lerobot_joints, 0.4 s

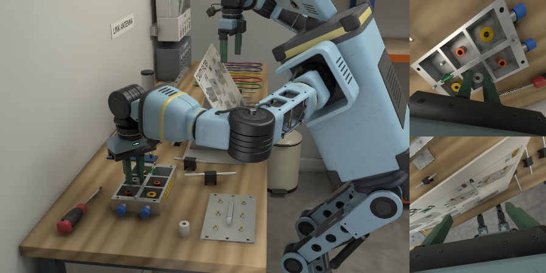R joints 143 4 -79 92 -64 101 -87, 379 52 1134, 0 0 -100, 0 -100 0, 110. L joints 84 86 -51 94 -91 94 -22, 427 572 925, 1 -1 -100, 48 88 -1, 21. Torso joints 390. Base. Camera -149 1353 1468, 40 -82 -41, -90 -43 -1
{"right_j1.pos": 143.4, "right_j2.pos": 4.3, "right_j3.pos": -78.6, "right_j4.pos": 92.0, "right_j5.pos": -63.9, "right_j6.pos": 101.3, "right_j7.pos": -87.2, "right_grip.pos": 100, "left_j1.pos": 83.6, "left_j2.pos": 85.6, "left_j3.pos": -51.0, "left_j4.pos": 93.5, "left_j5.pos": -91.5, "left_j6.pos": 94.1, "left_j7.pos": -21.7, "left_grip.pos": 19, "t1.pos": 390.2, "forward.pos": 0.0, "left.pos": 0.0, "turn_left.pos": 0.0}

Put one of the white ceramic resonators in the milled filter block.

{"right_j1.pos": 143.4, "right_j2.pos": 4.3, "right_j3.pos": -78.6, "right_j4.pos": 91.9, "right_j5.pos": -63.9, "right_j6.pos": 101.3, "right_j7.pos": -87.2, "right_grip.pos": 100, "left_j1.pos": 82.6, "left_j2.pos": 85.7, "left_j3.pos": -51.5, "left_j4.pos": 93.6, "left_j5.pos": -91.6, "left_j6.pos": 92.6, "left_j7.pos": -21.7, "left_grip.pos": 0, "t1.pos": 390.2, "forward.pos": 0.0, "left.pos": 0.0, "turn_left.pos": 0.0}
